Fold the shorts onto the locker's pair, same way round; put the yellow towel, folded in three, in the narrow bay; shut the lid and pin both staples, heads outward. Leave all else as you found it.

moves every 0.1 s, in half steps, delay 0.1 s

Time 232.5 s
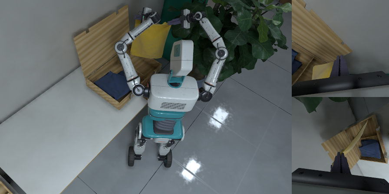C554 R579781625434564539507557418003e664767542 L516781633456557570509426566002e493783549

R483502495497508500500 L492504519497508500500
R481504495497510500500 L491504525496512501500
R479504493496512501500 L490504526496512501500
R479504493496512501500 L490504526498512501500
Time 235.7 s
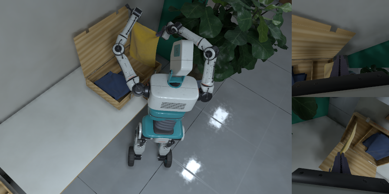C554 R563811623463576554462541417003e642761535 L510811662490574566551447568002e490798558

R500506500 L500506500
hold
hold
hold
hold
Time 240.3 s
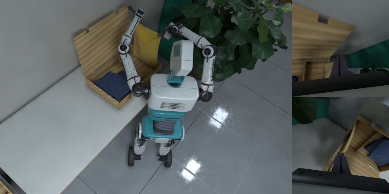C554 R567822634464578550464538415003e643767544 L516822673491574566551446567002e496803564

R485520481 L485520481496500501500
R485522481496498498500 L485522481
R488522481 L487522480496502501500
R486522483497498500500 L485522481
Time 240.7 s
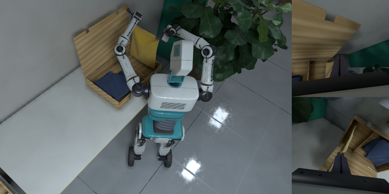C554 R565826630465580549465537414003e641767544 L513826669491575565552448568002e491805562

R486522483498498497500 L485522481496500501500
R486522483 L485522481496500501500
R488522481497500500500 L485522481496502501500
R487522480497498500500 L486522483497502502500
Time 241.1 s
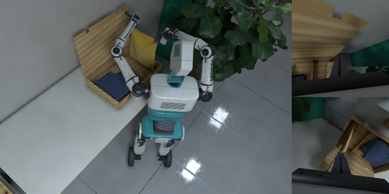C554 R562831626465581548467537413003e639766543 L510831665491577563552449569002e486807559

R486520483496498498500 L486522483497500502500
R486522483 L486524483496500501500
R486524483496498498500 L486524483
R488522481 L486522483496500501500
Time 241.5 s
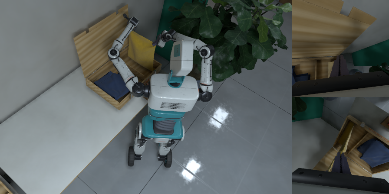C554 R558837621466582545468535412003e636767542 L506837661491578562553452570002e480811556

R488522481497498500500 L488522481
R486524483496500498500 L488524481496502501500
R486524483496500498500 L486524483
R486524483 L486524485496500501500
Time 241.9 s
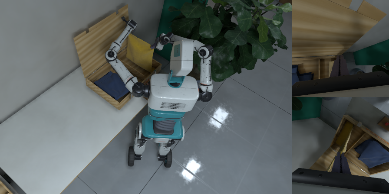C554 R555842618467584543469534411003e633767542 L503842657491580560554453570002e476813553

R489522483497498500500 L488524484
R489522483496498498500 L489524483497500502500
R488524484 L488524484497500502500e487502487
R488524484499498498500 L488524484496502501500
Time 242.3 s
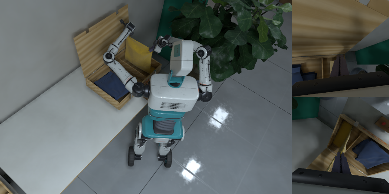C554 R553846614467585541470532410003e632767542 L501846653490580559554455571002e473815551

R490522485499498498500 L490520487
R493518488497498500500 L491518489498500501500
R494512492497500500500 L494512492497500502500
R496508495 L496508495
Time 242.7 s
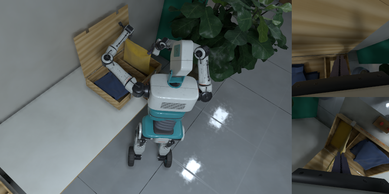C554 R551851611467585540472532409003e629768541 L498851650490581557555457572002e470816548

R498504497
L499502498
hold
hold
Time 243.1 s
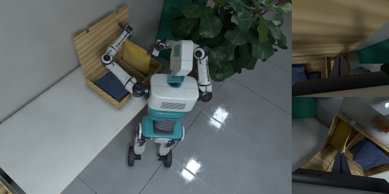C554 R550852610467586540471531409003e628768541 L498852650490582556555458572002e470817548

hold
hold
hold
hold
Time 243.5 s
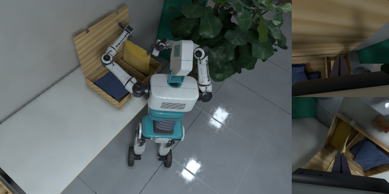C554 R550852610467586540472531409003e628768541 L498852650490582556555458572002e470817548

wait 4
R502504503 L502504503
R506508508499498498500 L506508508
R509514511 L509514511
R511518514500500497500 L511518514
R511520514 L512520516
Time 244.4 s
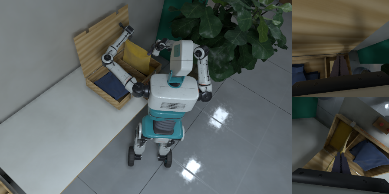C554 R551854612468586539473531409003e628770543 L500855652490582556555458572002e472818550

R511518514 L511518517
R513520513499498498500 L510520515
R514520515500498497500 L511520514
R512518516 L512518516
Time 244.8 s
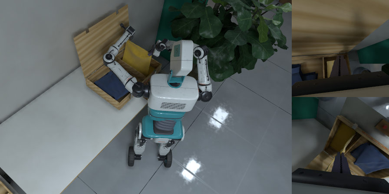C554 R554859616469586540474532409003e629771546 L502859655490582556555458572002e474819553

R511518514 L512518516
R511518514500500497500 L512518516
R511518514500498497500 L511518514501498502500
R511520514 L511518514
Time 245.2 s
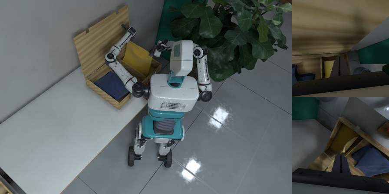C554 R557863619470587540474533409003e629773548 L505863659489582556555458572002e477820556

R512520516500500497500 L512520516
R512518516 L512520516498500501500
R511518514 L512518516
R513518513500498497500 L512518516
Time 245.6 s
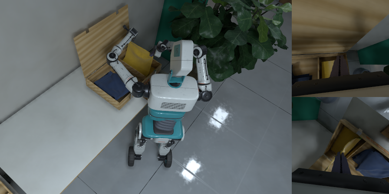C554 R559867622471587540475534409003e629776551 L508867662489582556555458572002e480822559

R513518513 L512518516
R511520514 L511518514e515502513
R512520516 L511518514e515498509
R512518516500498497500 L512518516
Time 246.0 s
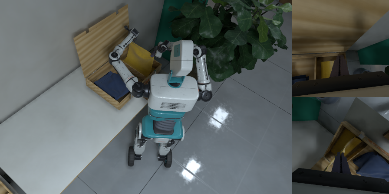C554 R561871625472587540476534409003e629777553 L510871665488582556555458572002e483823561

R511518514 L512518516
R511516514 L512518516
R511520514500500497500 L510518515
R512520516 L511518514
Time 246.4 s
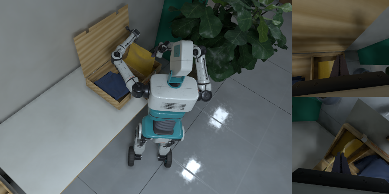C554 R564876629473587540477535409003e630782556 L513876669489582556555458572002e488825565

R511518514500498497500 L511520514
R511518514 L512520516
R512518516 L512518516
R511518514502498499500 L512518516
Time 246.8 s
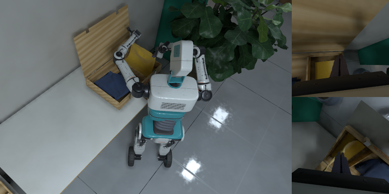C554 R567880633474588540479536409003e630785559 L516880673488582556555458572002e492827567

R513520513500498497500 L511518514500498503500
R513520513500500497500 L512518516
R512518516500500497500 L512518516
R510518515 L511520514
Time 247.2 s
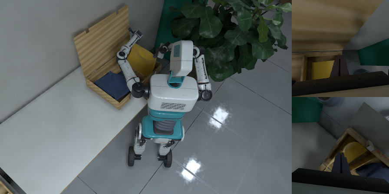C554 R569884635475588541480536409003e630787560 L518884676487582556555459573002e496828569

R511518514500498497500e508514517 L511518514
R510516513e512514516 L511516514
R509514511e510514513 L509514511
R506512508e509512508 L506512508
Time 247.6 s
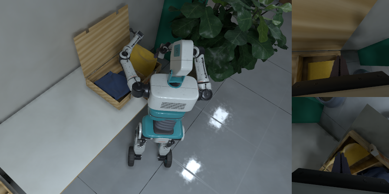C554 R572888639476588541481537409003e632791564 L521888679487582556555459573002e502831572

R504506505e508508507 L502504506
R501502502502500499500e505504503 L501502502
Re503502500
L500500500
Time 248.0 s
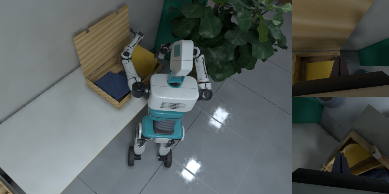C554 R572889640476588541481538409003e633792565 L521889680487582556555459573002e504831572

hold
hold
hold
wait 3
R499504496499498498500 L498504497
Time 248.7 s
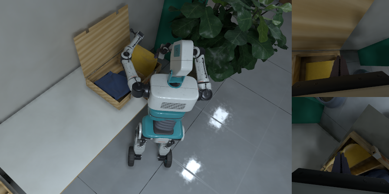C554 R572889640477588542481538409003e633792565 L521889680487582556555459573002e504831572

R497510492 L495510494
R493516491499498498500 L493516491
R491520489498498497500 L491518489499500498500
R491520489496498498500e501514507 L492520486
